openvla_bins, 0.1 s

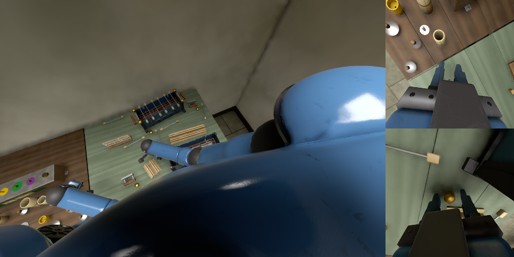R -251 194 920, 1 44 90, 83 50 -25, 50. L -649 343 729, -41 29 86, 26 -87 42, 27. Base. Camera 930, 0 -43 -90

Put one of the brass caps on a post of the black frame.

128 128 128 128 128 128 28 128 128 128 128 128 128 74 128 128 128
